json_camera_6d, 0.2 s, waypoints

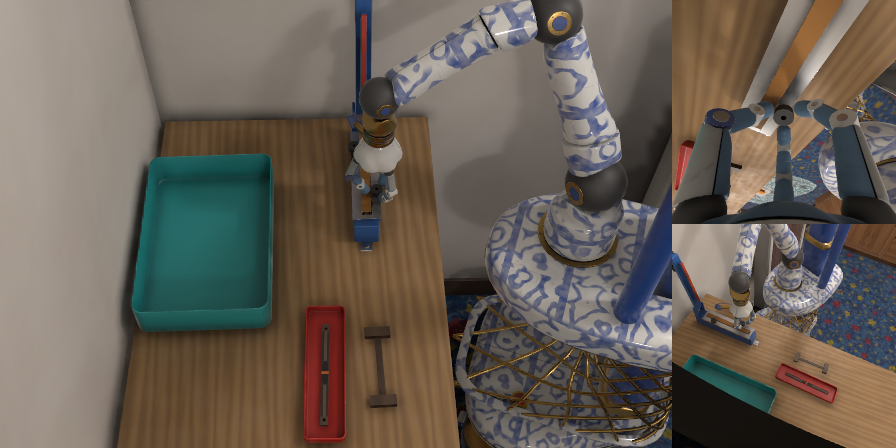R 82 -73 1745, 2 60 80, 100 -2 0, 28, tips 0 -22 146, 19 11 147, -19 11 147. Camera 1448, -2 -60 -80
{"arm": {"position": [0.082, -0.073, 1.745], "rotation": [-0.017, -0.799, 0.600, 1.000, -0.024, -0.003], "gripper": 0.028, "thumb": [0.000, -0.022, 0.146], "index": [0.019, 0.011, 0.147], "middle": [-0.019, 0.011, 0.147]}}

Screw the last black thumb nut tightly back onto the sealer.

{"arm": {"position": [0.081, -0.074, 1.745], "rotation": [-0.130, -0.792, 0.597, 0.991, -0.114, 0.064], "gripper": 0.028, "thumb": [0.000, -0.022, 0.146], "index": [0.019, 0.011, 0.147], "middle": [-0.018, 0.010, 0.146]}}
